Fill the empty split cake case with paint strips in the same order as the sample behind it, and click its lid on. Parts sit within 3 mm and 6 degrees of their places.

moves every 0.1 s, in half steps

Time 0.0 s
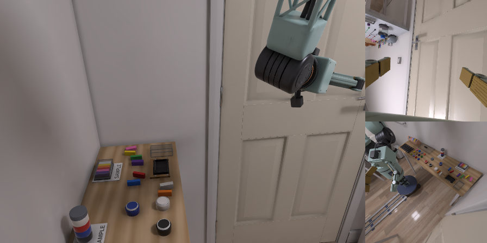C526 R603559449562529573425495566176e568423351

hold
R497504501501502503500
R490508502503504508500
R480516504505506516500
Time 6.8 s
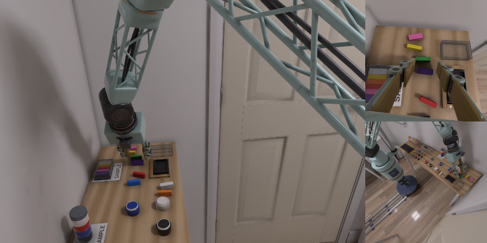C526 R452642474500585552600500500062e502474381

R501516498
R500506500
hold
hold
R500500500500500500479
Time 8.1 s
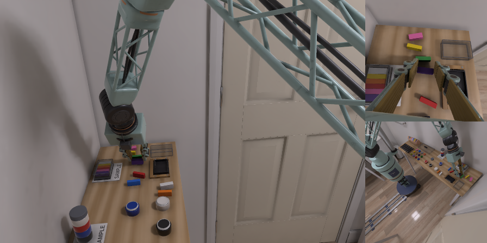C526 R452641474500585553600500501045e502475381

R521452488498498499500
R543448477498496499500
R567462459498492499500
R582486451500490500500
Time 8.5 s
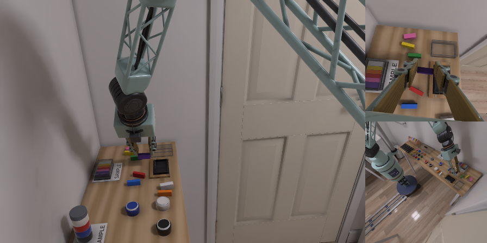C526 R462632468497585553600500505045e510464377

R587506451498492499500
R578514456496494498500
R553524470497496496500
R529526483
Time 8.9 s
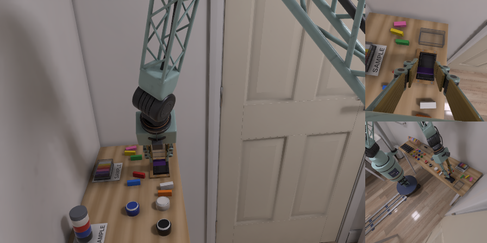C526 R476635460494585552599501511045e517458376

R512518495
hold
hold
hold
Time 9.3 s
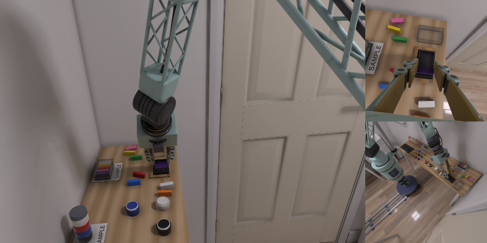C526 R477636460495585552600500510045e517459377

R500502500
R500506500
R500510500
R500510500
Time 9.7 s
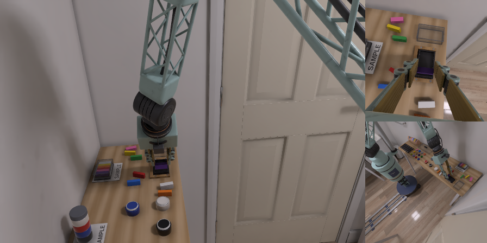C526 R477638460495585552600500510045e516459377

R501510498
R499510497
R499512497
R501512498
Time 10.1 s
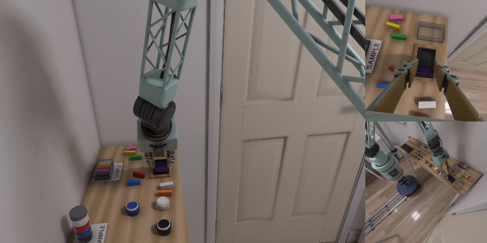C526 R476640459495585552600500510045e515461378

R501510498
R501510498
R501510498
hold
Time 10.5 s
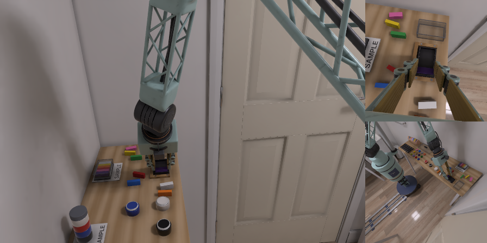C526 R477642459495585552600500510045e514462379

hold
hold
R500500500500500500510
R500500500500500500509
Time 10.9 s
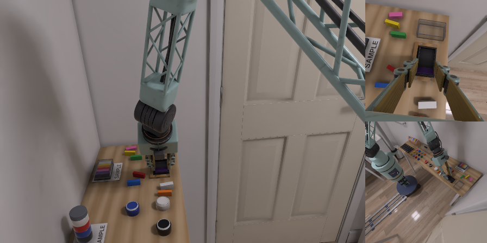C526 R477642459495585552600500510049e514462379

hold
hold
hold
R500492500
R497478501
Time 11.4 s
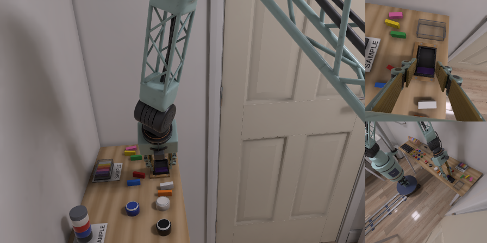C526 R477642459495585552599500510054e514462379

R486464515500498500500
R465458539502496501500
R448466559504496502500
R437478569506494501500
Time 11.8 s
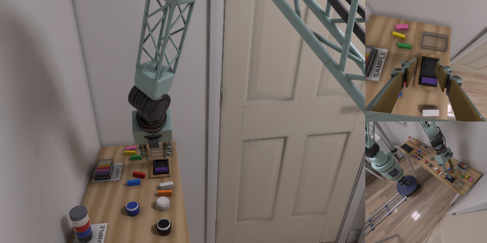C526 R470634466494585553599500512054e516460378

R431488577506494501500
R429494581508494502500
R429498581508492502500
R426502582510492503500
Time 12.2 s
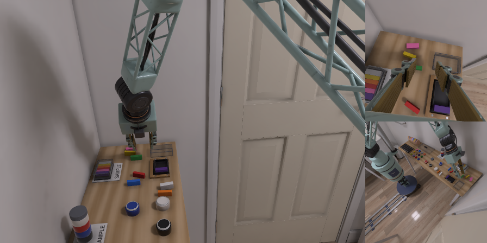C526 R456633482492583555599499516054e511469383

R430506579509492504500
R435512573507494504500
R451514558507494504500
R468518538507496504500
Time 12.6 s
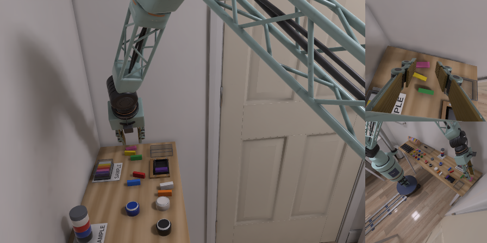C526 R442636497489582557598499520054e506480390

R485514517
R492504507
R497500501504498502500
hold
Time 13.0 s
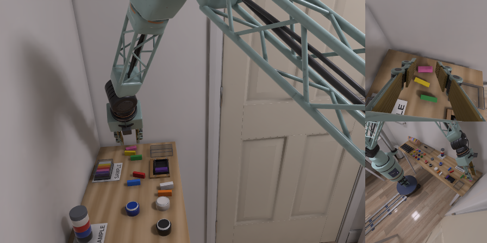C526 R441637499488580559598500521054e504482391

hold
hold
R502508501
R502518501500498500500
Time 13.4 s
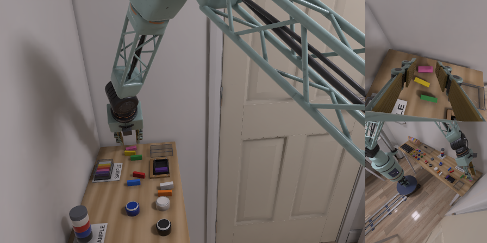C526 R441638499487580559598500521054e504482391

R500528500
R500528500500498500500
R498526499500498500500
R500520500500498500500
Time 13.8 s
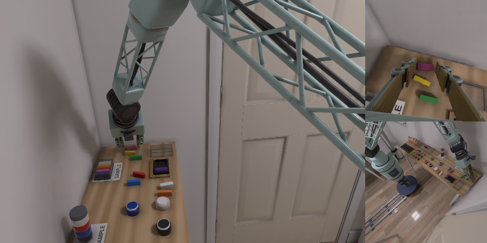C526 R441644499487580559597500523054e503486393

R500512500
hold
hold
hold
R498500499500500500486
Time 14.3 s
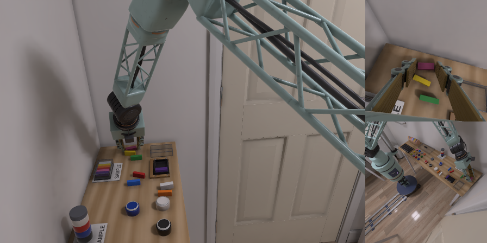C526 R441645499486580559597500523054e503487394

hold
hold
hold
R500498500
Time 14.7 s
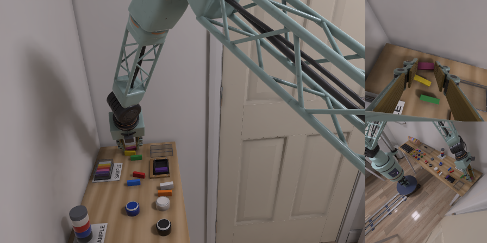C526 R441645499486580559597500523046e503487393

R502484501500500500494
R501470498
R503462490496502500500
R504464482489504499500
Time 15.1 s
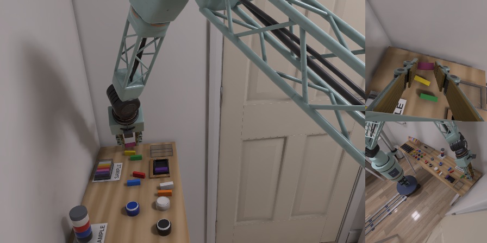C526 R441639498486581557597500523046e504483392

R507466477486506497500
R506478474484506496500
R505490471484508496500
R506496470482508496500
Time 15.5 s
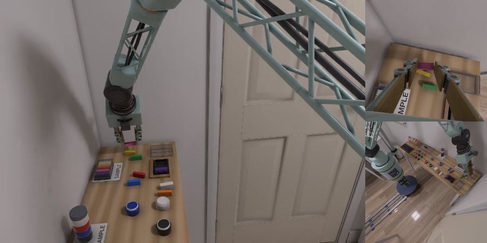C526 R442635492491587549598501517046e506478389

R507496468480508495500
R510496462475510497500
R511498454470512497500
R511496445466514497500
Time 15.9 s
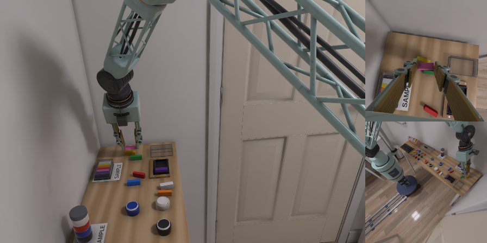C526 R444634483497594534600500510046e507477389

R512498439463514497500
R513500437462514499500
R515500438462516499500
R515500438460516500500
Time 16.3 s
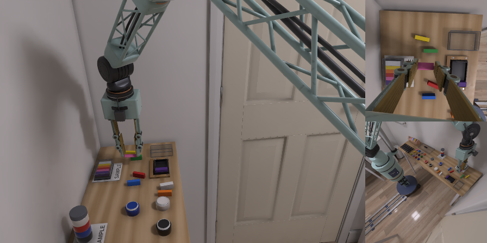C526 R447633470500600510600500498046e509477390

R516504441460514500500
R519504440461514503500
R519504436460516505500
R519502436460516505500
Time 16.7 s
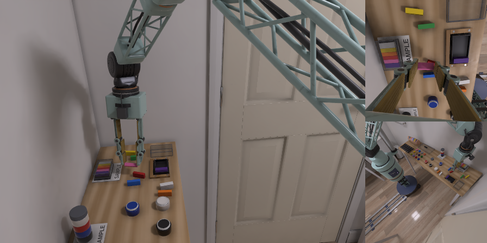C526 R450634456497599484599501487046e511480395

R518504442460516505500
R519504440462516506500
R520506436461516507500
R524508434462516510500
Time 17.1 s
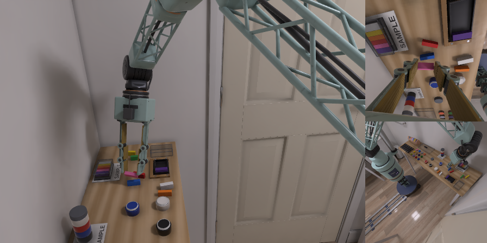C526 R454635443490591460597501476046e515483401

R523510436462516510500
R519514447467512508500
R513520464475508505500
R509530478483506503500
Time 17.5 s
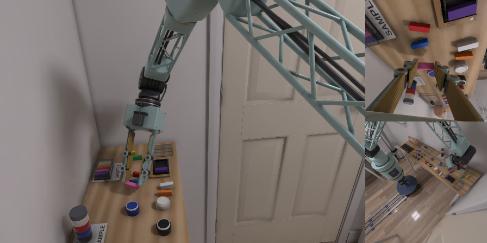C526 R457638433481581445595500468046e520488407

R505540489
R502540496
R501530498
R502516501
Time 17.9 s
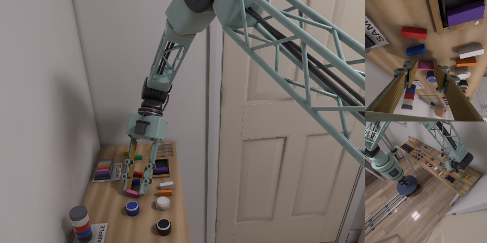C526 R457645432480579443594500467046e519494411

R502504501
hold
hold
R500502500500498500516
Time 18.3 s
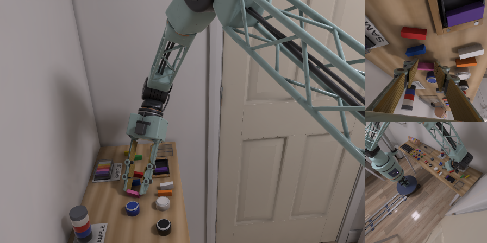C526 R457645433480580443594500467046e519494411

hold
hold
R501500498
hold
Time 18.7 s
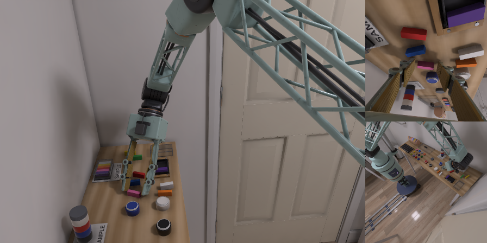C526 R457645433480580443595500467062e519494411

hold
R500494500
R500482500
R500466500503500499500
